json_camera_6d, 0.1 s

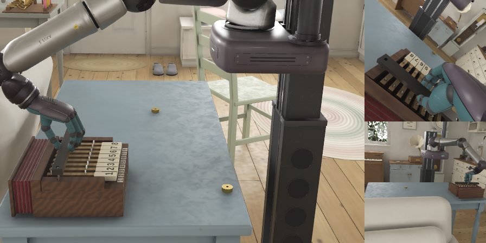R -278 52 1292, 9 91 40, 98 -15 14, 18, tips 16 32 124, 21 66 125, 4 64 125, -12 62 121, -27 62 109. Base. Camera 1431, 2 -93 -36
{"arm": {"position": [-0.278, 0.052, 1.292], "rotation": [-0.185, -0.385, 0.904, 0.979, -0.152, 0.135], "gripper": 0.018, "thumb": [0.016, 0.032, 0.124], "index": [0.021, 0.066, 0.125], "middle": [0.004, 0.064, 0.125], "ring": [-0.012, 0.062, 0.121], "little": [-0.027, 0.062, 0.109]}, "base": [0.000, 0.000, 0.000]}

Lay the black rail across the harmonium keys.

{"arm": {"position": [-0.278, 0.059, 1.294], "rotation": [-0.186, -0.395, 0.900, 0.979, -0.154, 0.134], "gripper": 0.003, "thumb": [0.017, 0.062, 0.110], "index": [0.020, 0.047, 0.119], "middle": [0.005, 0.054, 0.121], "ring": [-0.012, 0.059, 0.120], "little": [-0.027, 0.063, 0.109]}, "base": [0.000, 0.000, 0.000]}
